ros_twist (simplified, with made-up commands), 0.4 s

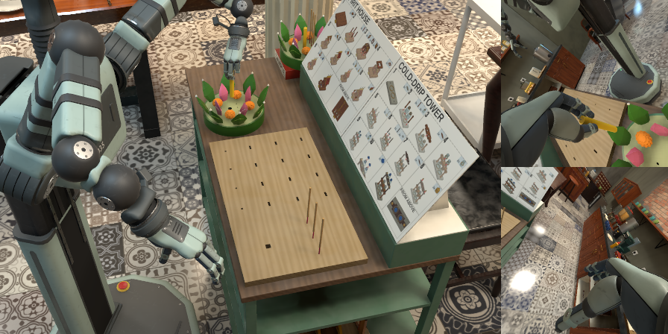R 443 -330 438, 0 0 -100, 100 0 0, 81, tips 13 -10 103, 18 89 104, 3 90 105, -11 90 102. L 274 532 233, 0 0 -100, 0 100 0, 7, tips 13 -29 105, 20 -49 106, 5 -49 105, -8 -34 53. Base. Camera 695 -876 1214, -19 71 -68, 97 24 -2

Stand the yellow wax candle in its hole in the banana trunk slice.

right_twist: {linear: {x: -0.001, y: 0.001, z: 0.000}, angular: {x: 0.00, y: 0.00, z: 0.00}}
right_gripper: {position: 0.081}
right_thumb: {thumb_x: 0.000, thumb_y: 0.000, thumb_z: 0.000}
right_index: {index_x: 0.000, index_y: 0.000, index_z: 0.000}
right_middle: {middle_x: 0.000, middle_y: 0.000, middle_z: 0.000}
right_ring: {ring_x: 0.000, ring_y: 0.000, ring_z: 0.000}
left_twist: {linear: {x: -0.071, y: 0.154, z: -0.121}, angular: {x: 0.00, y: 0.00, z: 0.00}}
left_gripper: {position: 0.000}
left_thumb: {thumb_x: 0.000, thumb_y: 0.000, thumb_z: 0.000}
left_index: {index_x: 0.000, index_y: 0.000, index_z: 0.000}
left_middle: {middle_x: 0.000, middle_y: 0.000, middle_z: 0.000}
left_ring: {ring_x: 0.000, ring_y: 0.000, ring_z: 0.000}
cmd_vel: {linear: {x: 0.000, y: 0.000}, angular: {z: 0.000}}
